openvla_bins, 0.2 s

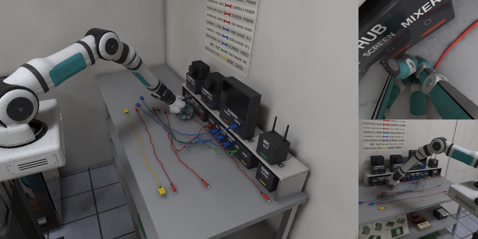R 58 -30 1420, 64 46 61, -66 74 13, 2, tips 0 -11 147, 7 -3 151, 8 7 148, -3 3 150, -12 -5 149. Base. Camera 755, 0 -85 -53

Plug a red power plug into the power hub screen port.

115 131 123 128 128 128 0 128 128 128 127 128 127 129 127 129 128 128 128 128 128 128 128 128 128
